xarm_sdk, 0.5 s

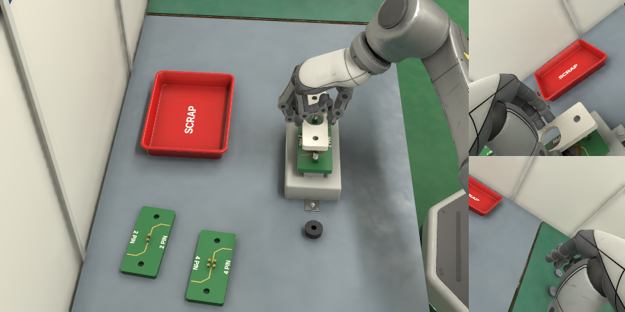R 508 -106 224, 0 0 -100, 100 0 0, 104, tips 9 -10 133, 25 112 135, 7 113 135, -11 113 131. L 582 277 113, 1 0 -100, -99 -14 -1, 35, tips 14 -24 134, 25 -76 135, 6 -76 135, -11 -44 64. Camera 548 1048 883, 14 -64 -75, -98 -21 0
right.set_servo_cartesian([508.3, -106.4, 223.9, -179.9, 0.1, 90.0])
right.set_gripper_position(850)
right.move_thumb(8.8, -10.0, 133.1)
right.move_index(24.9, 112.3, 134.9)
right.move_middle(6.5, 112.7, 135.3)
right.move_ring(-11.4, 113.1, 131.3)
left.set_servo_cartesian([581.5, 277.4, 113.4, -179.4, 0.1, -81.8])
left.set_gripper_position(290)
left.move_thumb(14.2, -24.2, 134.0)
left.move_index(25.2, -75.8, 135.1)
left.move_middle(6.4, -75.6, 135.2)
left.move_ring(-10.6, -43.6, 64.2)

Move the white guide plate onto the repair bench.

right.set_servo_cartesian([508.9, -106.6, 223.8, -179.9, 0.1, 90.0])
right.move_thumb(8.8, -9.9, 133.1)
left.set_servo_cartesian([636.2, 196.8, 120.3, -179.4, -0.1, -94.6])
left.set_gripper_position(169)
left.move_thumb(14.2, -38.2, 131.0)
left.move_index(24.5, -69.2, 133.9)
left.move_middle(6.1, -68.8, 133.1)
left.move_ring(-10.6, -45.0, 61.2)
